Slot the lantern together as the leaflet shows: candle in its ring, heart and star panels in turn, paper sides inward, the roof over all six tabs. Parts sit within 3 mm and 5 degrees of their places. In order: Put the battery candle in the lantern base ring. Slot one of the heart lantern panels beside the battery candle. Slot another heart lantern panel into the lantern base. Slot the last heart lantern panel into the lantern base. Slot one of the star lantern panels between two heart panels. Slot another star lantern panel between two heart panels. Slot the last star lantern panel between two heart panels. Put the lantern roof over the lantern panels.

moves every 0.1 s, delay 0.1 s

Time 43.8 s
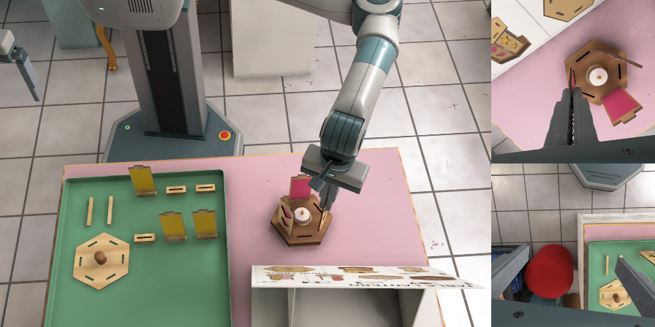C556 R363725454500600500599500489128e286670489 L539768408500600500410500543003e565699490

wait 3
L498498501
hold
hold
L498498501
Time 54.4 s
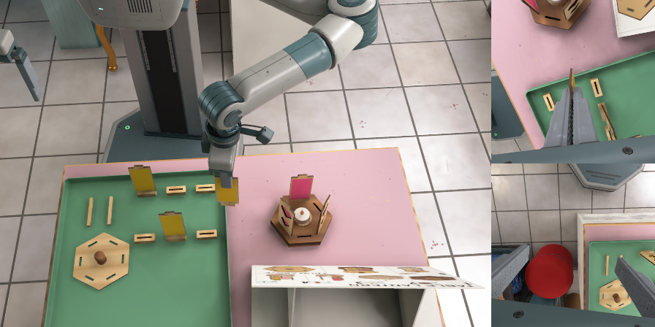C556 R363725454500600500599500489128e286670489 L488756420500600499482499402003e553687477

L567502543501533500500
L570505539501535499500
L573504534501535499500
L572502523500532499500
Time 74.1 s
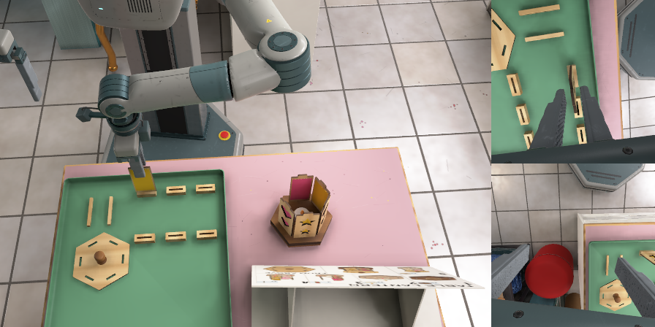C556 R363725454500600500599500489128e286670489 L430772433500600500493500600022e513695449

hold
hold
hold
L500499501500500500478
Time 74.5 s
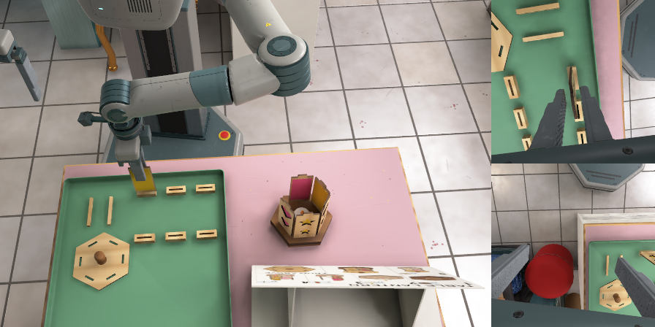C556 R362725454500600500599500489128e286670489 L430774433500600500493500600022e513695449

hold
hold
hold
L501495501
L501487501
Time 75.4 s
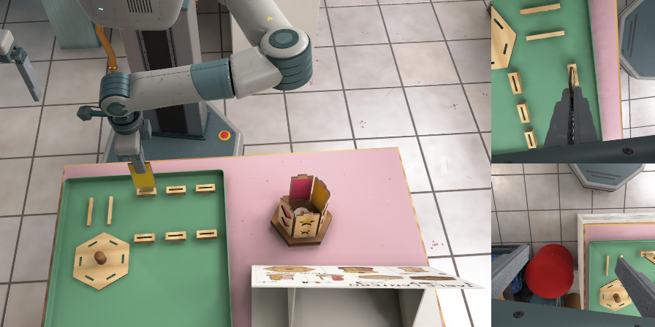C556 R362725454500600500599500489128e287670489 L432767433500600499492501600003e515691450

L550485494501487500500
L565485492500482500500
L574485490500475500500
L578486490500469500500e557498538
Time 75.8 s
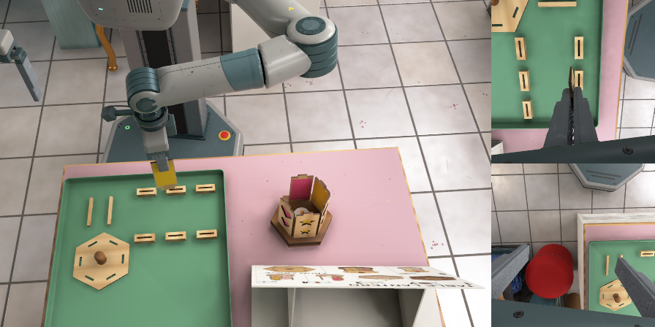C556 R363725454500600500599500489128e287670489 L452762430500600500473500596003e532690459

L579489489500464500500e552499539
L579492489500462499500
L579498488500462499500
L579505488500464499500
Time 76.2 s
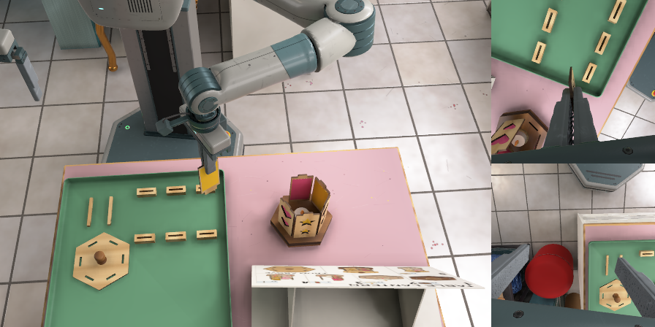C556 R363725454500600500599500489128e286670489 L479759426499600500435500576003e550691473

L577512488500469499500
L572515488500475499500e528512531
L563516489500481499500
L552514491499487499500
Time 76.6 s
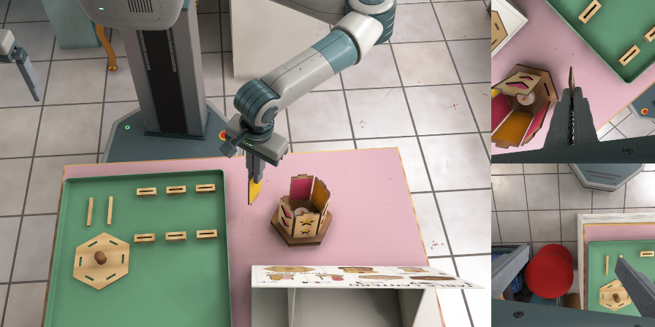C556 R363725454500600500599500489128e287671489 L504764422499600501414499550003e561695485

L540512494499492499500
L528509496499496499500
L517506498
L508503499
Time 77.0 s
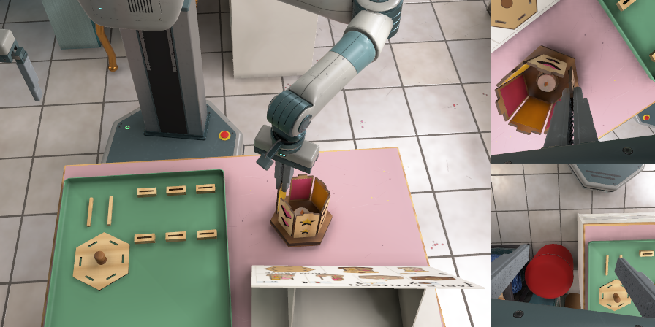C556 R363725454500600500599500489128e287671489 L516768420500600500410500544003e565698490

hold
hold
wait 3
L498498501
L497498501
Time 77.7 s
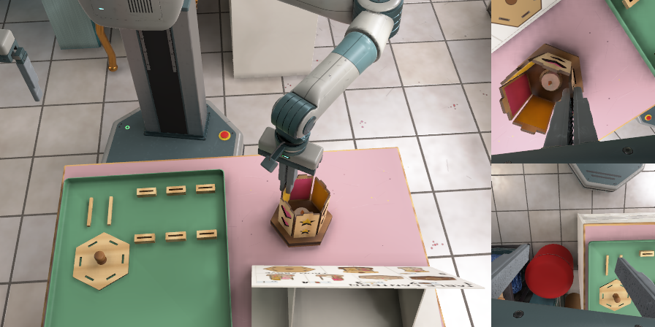C556 R363725454500600500599500489128e287671489 L517769419500600500410500544003e565698490

hold
hold
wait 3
L499499501501500500500
L499500501
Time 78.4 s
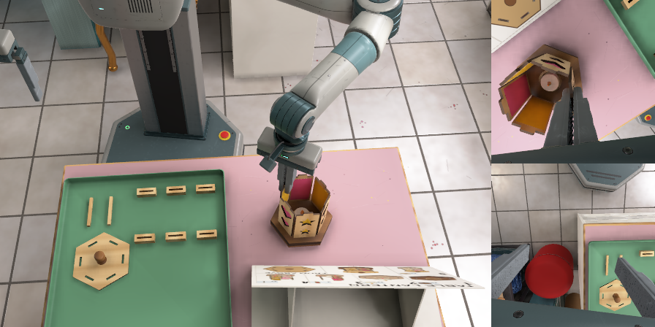C556 R363725454500600500599500489128e287671489 L516768419500600500410500544003e565698490

L499501501
L499501502
L499501502
L499502502
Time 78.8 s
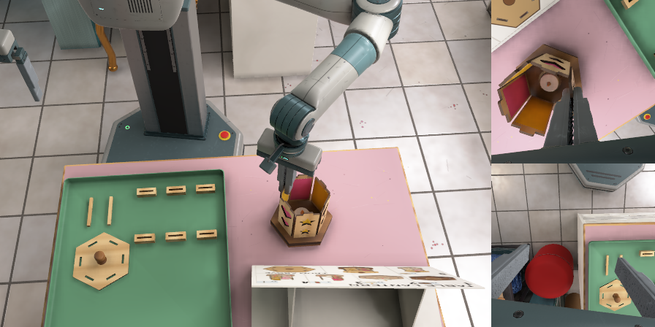C556 R363725454500600500599500489128e287671489 L516769419500600501410500544003e564698489

L499503501
L499504501
L499506501
L499506501
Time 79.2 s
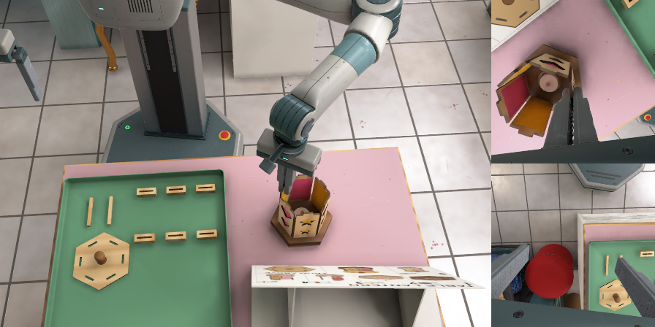C556 R363725454500600500599500489128e287671489 L516770419500600501410500544003e564699489

L500506501
L499504501
L499502502
hold
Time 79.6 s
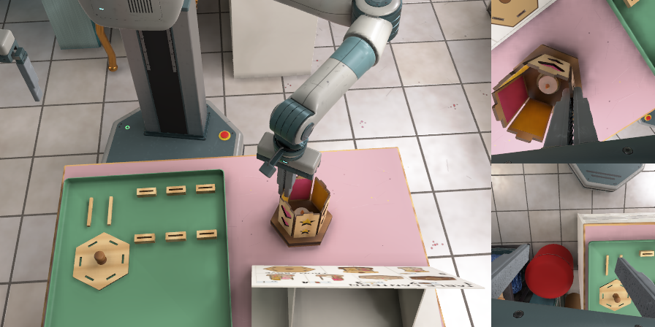C556 R363725454500600500599500489128e287670489 L516773419500600501410500544003e564700489

hold
hold
L500499501500500500527
hold
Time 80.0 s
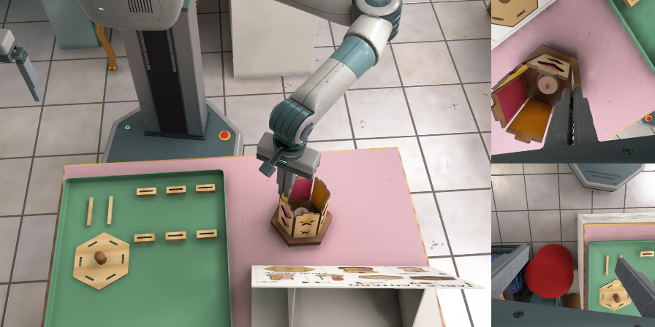C556 R363725454500600500599500489128e287671489 L516773419500600500410500544003e565700489

hold
L499499501
L499498501
L499491501
L499483501
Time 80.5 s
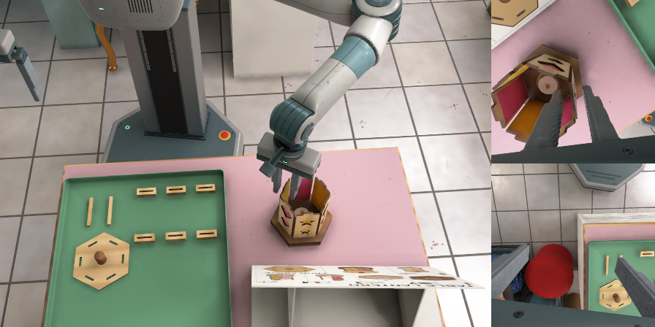C556 R363725454500600500599500489128e287671489 L516772419500600501410500544030e565700489

L499475501
L497472500e496488496
L490472496
L480475490
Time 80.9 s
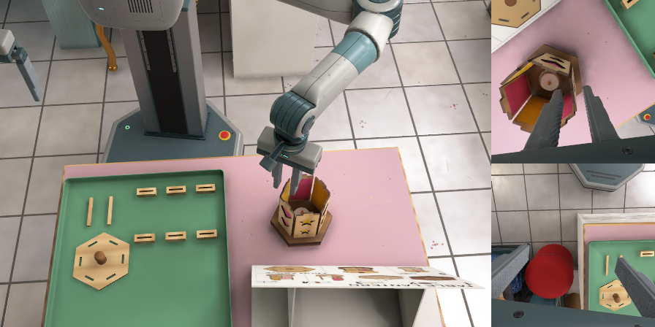C556 R363725454500600500599500489128e287670489 L516765419500600500410500544030e564696489

L465478482
L451480477
L438486474
L430494475e452488453
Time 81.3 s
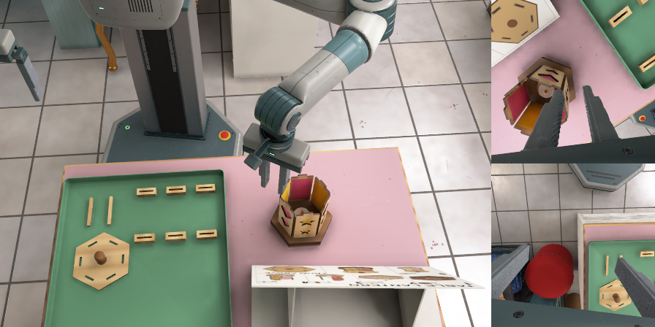C556 R363725454500600500599500489128e287670489 L501757412500600501410500544030e554692478

L426505478
L425513481
L426521483
L426525484
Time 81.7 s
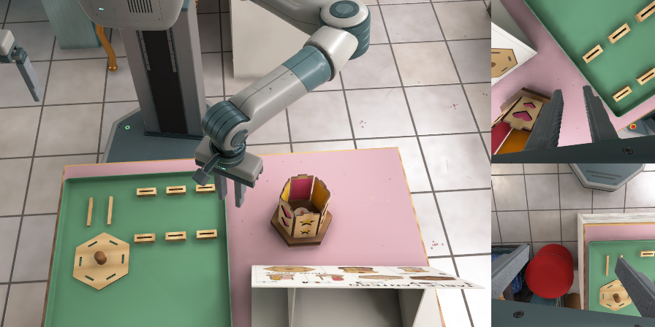C556 R363725454500600500599500489128e287670489 L476761404501600501410500544030e537691462

L427525484
L426521482e438510466
L426519481e434509469
L426520481e430509472
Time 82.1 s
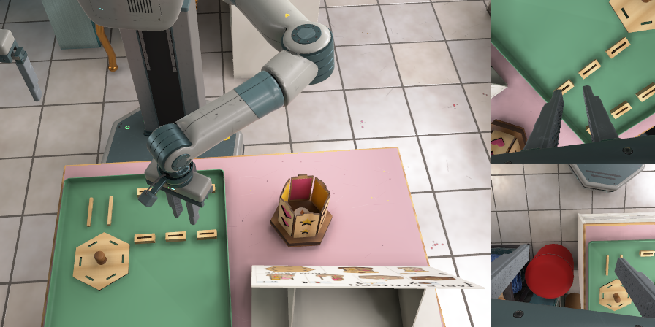C556 R363725454500600500599500489128e287670489 L454768398501600501410500544030e516694450

L426522483e429515476
L428525484e428519480
L432526486
L439526488
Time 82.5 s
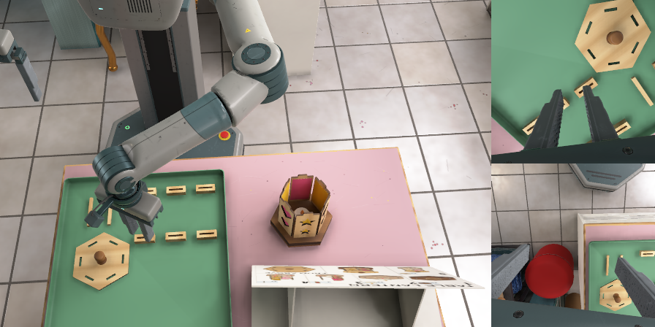C556 R362725454500600500599500489128e287670489 L429776392501600501410500544030e492699443

L449523491
L459520493
L471515495
L481511497
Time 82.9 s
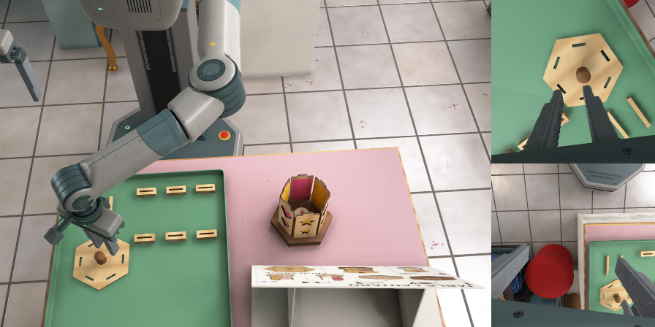C556 R362725454500600500599500489128e287670489 L411785389501600501410500544030e475705441

L490506498
hold
hold
hold
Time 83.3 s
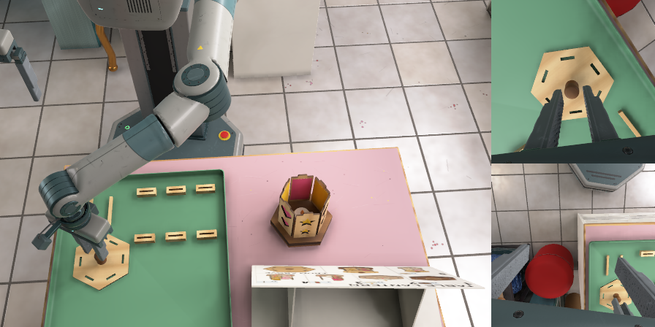C556 R362725454500600500599500489128e287670489 L407787388500600500410500544030e472706441

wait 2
L502499502
L503499502
hold
L503499501
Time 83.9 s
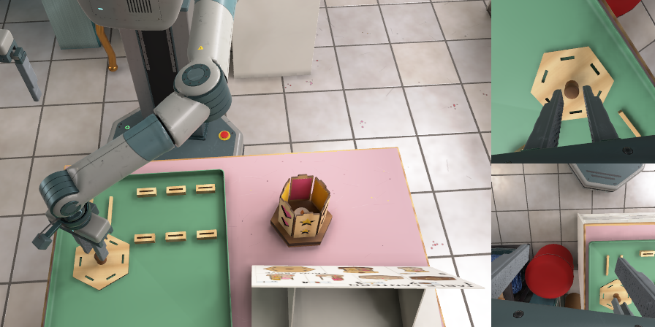C556 R362725454500600500599500489128e286670489 L407787388500600500410500544030e473706441

hold
hold
hold
L502508501499500500512
L503516501
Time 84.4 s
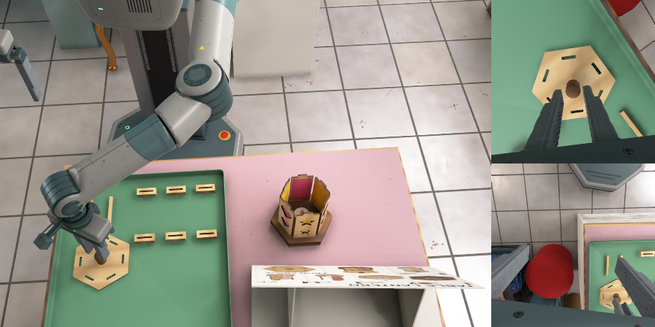C556 R362725454500600500599500489128e286670489 L408787388500600500410500544030e473706441

L503522501
L502520500
L501513501
hold
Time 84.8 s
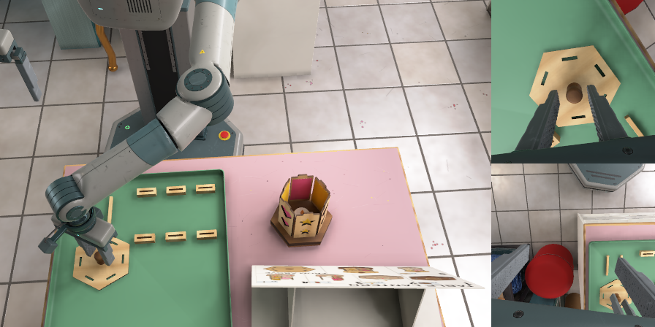C556 R362725454500600500599500489128e286670489 L408794388500600500410501544042e473710441

hold
L501499501
hold
L501499501500500501468
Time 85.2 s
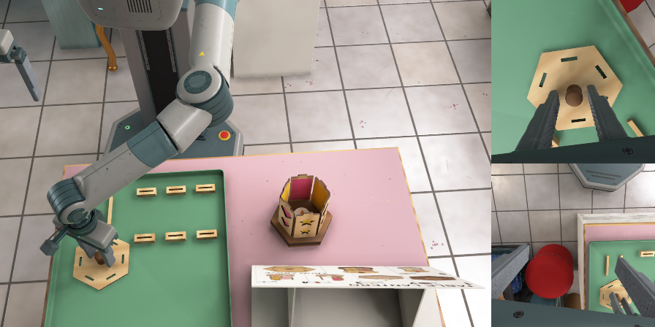C556 R362725454500600500599500489128e286670489 L408795388500600500410501544042e473711441

hold
L501499501
hold
L501497501
L501491501
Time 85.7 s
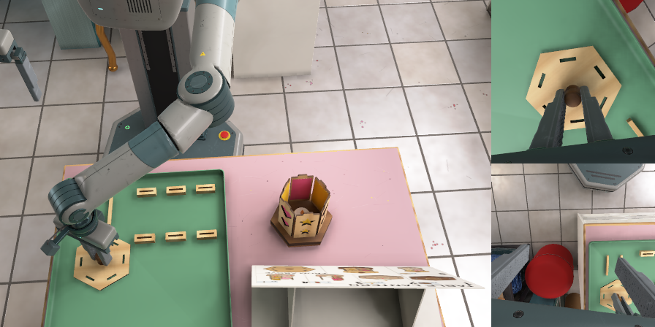C556 R362725454500600500599500489128e286670489 L408795388500600500410500544022e474711441

L502484501
L506478502500501500500
L514476504
L527474507500502500500
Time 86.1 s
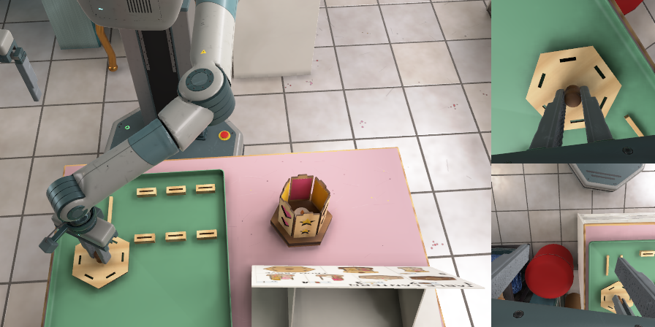C556 R362725454500600500599500489128e286670489 L409790388500600500410500544022e476707441

L540470509500503500500
L553467513501505500500
L562463515501506500500
L568462517501508500500
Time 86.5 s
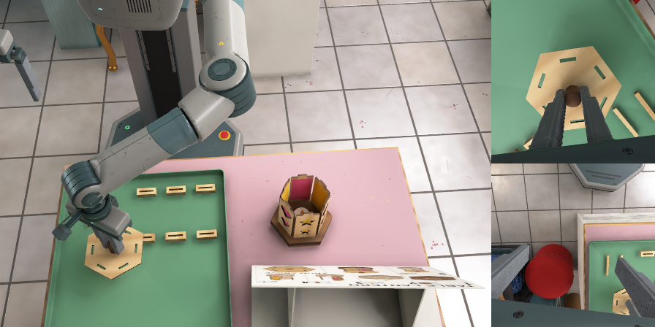C556 R362725454500600500599500489128e286670489 L423780391500600499412500548022e494700443

L570462517501509500500e563478518
L571464517501511500500e561481521
L572467517501511499500e558483524
L573469517501512499500e557487527
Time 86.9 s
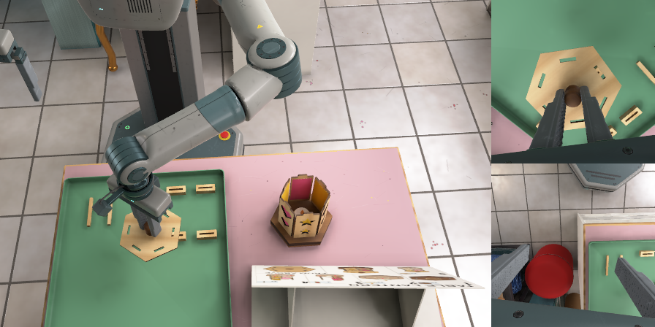C556 R363725454500600500599500489128e286670489 L446768396499600499418500558022e516693450

L575471517501513499500e556490530
L576475517501513500500e555493533
L577478517501513500500
L577485518501512500500
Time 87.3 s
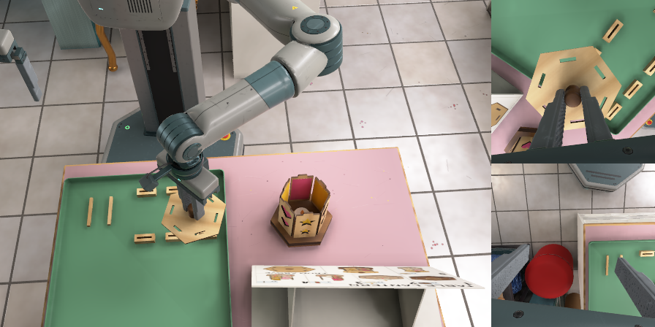C556 R363725454500600500599500489128e286670489 L471759401499600499428500569022e537689462

L578490518501512499500
L578497518500510499500
L577501517500509499500
L573503516500507500500
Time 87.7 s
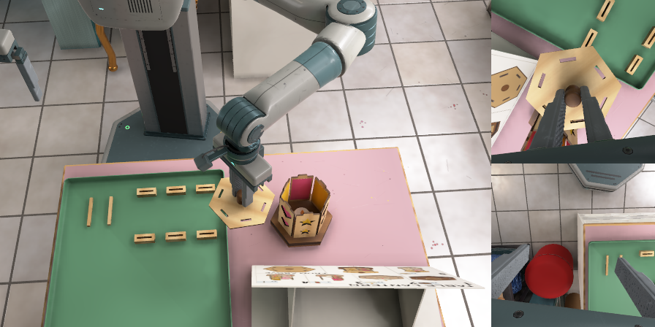C556 R363725454500600500599500489128e287670489 L498756407500600500438500578022e553692476

L567505515500506499500e530508534
L557506513500504499500
L546506511500503499500
L533505508
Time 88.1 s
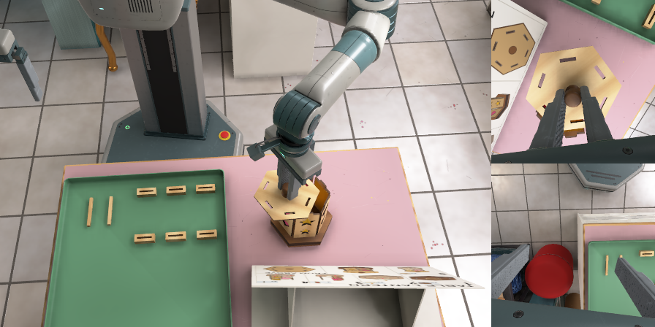C556 R363725454500600500599500489128e286670489 L521758412500600499443500582022e563695488

L522504506
L512502503
L504500502
hold
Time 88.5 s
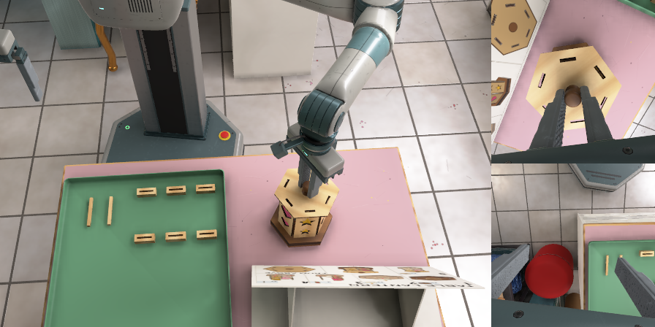C556 R363725454500600500599500489128e286670489 L529760413500600500444500583022e565697491

hold
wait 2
L498498501
L497498501
hold
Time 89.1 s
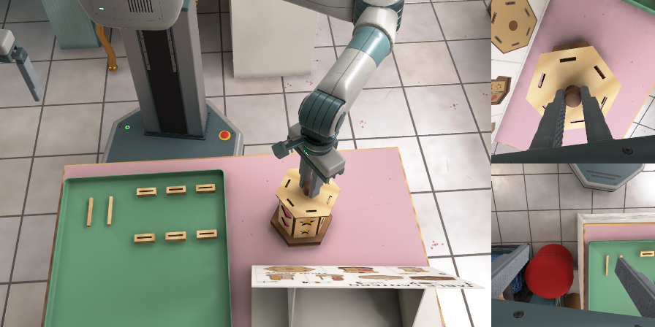C556 R363725454500600500599500489128e287670489 L528760413500600500444500583022e565697491

hold
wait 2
L498499502
L497500502
L496501502
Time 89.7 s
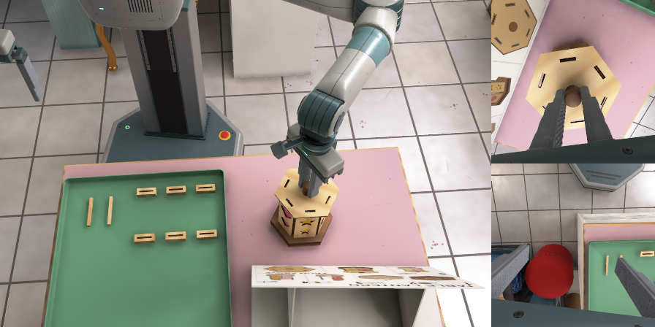C556 R363725454500600500599500489128e287670489 L528760414500600500444500583022e565697491

L497502502
L498502502
L499502502
L499503501
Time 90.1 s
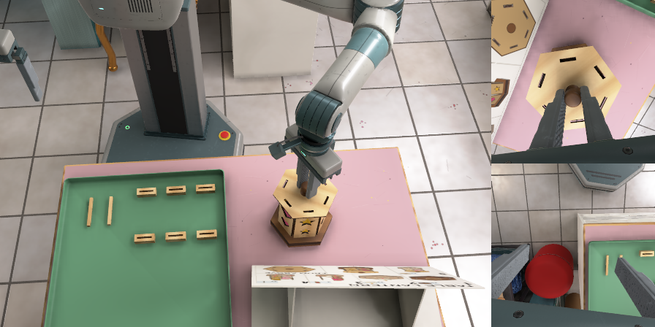C556 R363725454500600500599500489128e287670489 L527761414500600500444500583022e565697491

L499503501
L499504501
L499503501
L499502502
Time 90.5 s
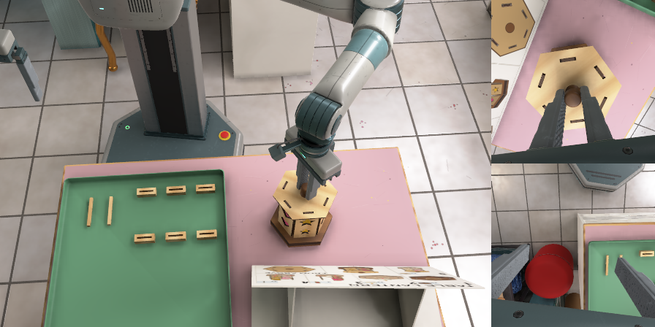C556 R363725454500600500599500489128e287670489 L527763414500600500444500583022e565698490

hold
hold
L499499501500500500520
hold
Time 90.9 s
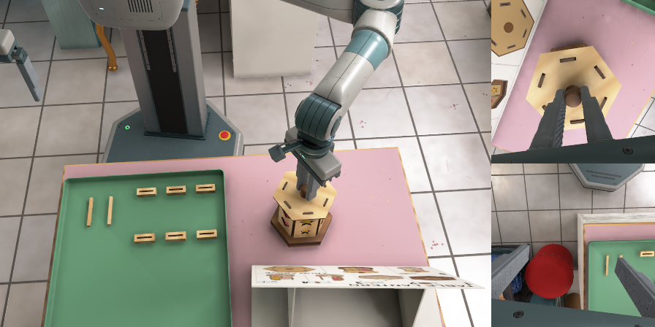C556 R363725454500600500599500489128e287670489 L527763414500600500444500583031e565698491

hold
hold
hold
L500494501
L500487501
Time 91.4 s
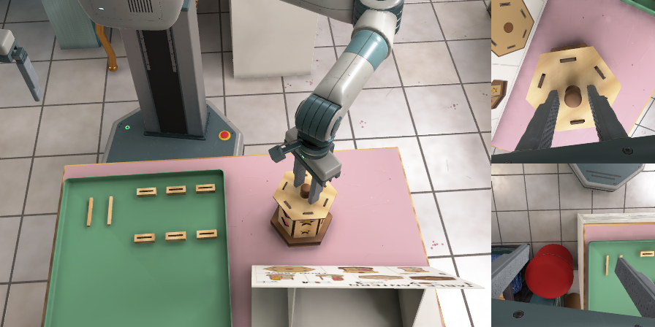C556 R363725454500600500599500489128e287670489 L527763414500600500444500583042e565698491

L499478502
L498470503
L493464510
L486459519
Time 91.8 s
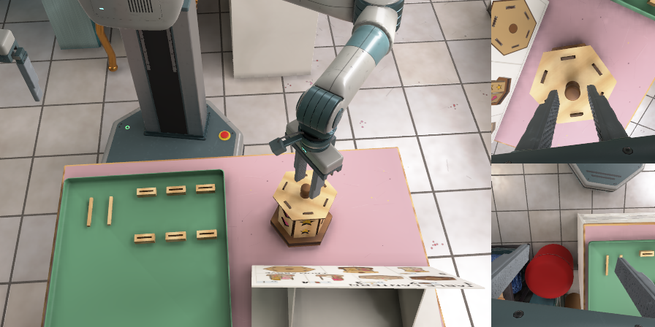C556 R363725454500600500599500489128e287670489 L527755414500600500444500583042e565695491

L480461530e502486507
L475465536e504487510
L476472536
L478478533
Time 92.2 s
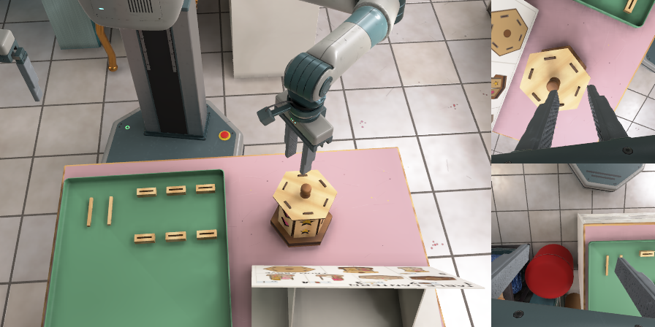C556 R363725454500600500599500489128e287670489 L520743425500600499444501583042e567691495

L483485525
L487490519
L492494512
hold
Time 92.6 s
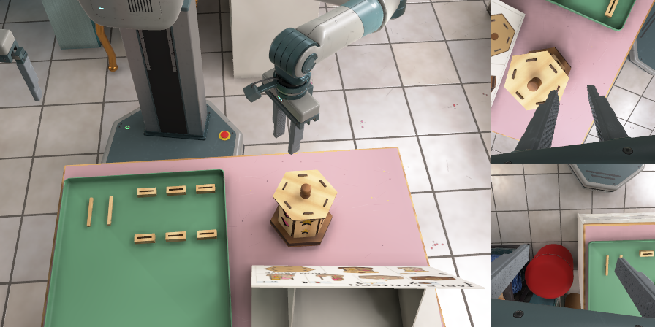C556 R363725454500600500599500489128e287670489 L515739432500600499444501583042e568690496

hold
hold
hold
hold
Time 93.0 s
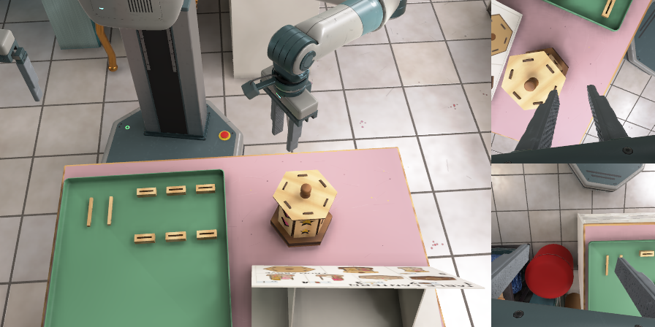C556 R363725454500600500599500489128e287670489 L515738432500600500444500583042e568690496

hold
hold
hold
hold
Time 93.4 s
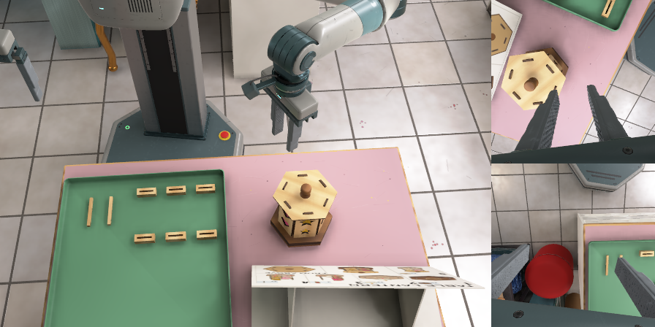C556 R363725454500600500599500489128e287670489 L515738432500600500444500583042e568690496

done
